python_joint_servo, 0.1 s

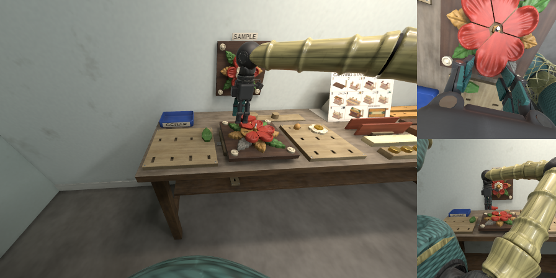R joints 124 21 73 93 -58 -86 -43, 708 57 112, 0 0 -100, -94 -34 0, 57. Torso joints 412. Camera 133 26 404, 76 24 -60, 30 -96 0
arm.servo_j([2.169, 0.358, 1.280, 1.626, -1.020, -1.493, -0.758])
arm.gripper.move(0.057)
torso.move(0.412)

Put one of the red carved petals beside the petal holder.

arm.servo_j([2.189, 0.388, 1.257, 1.601, -1.007, -1.510, -0.710])
arm.gripper.move(0.043)
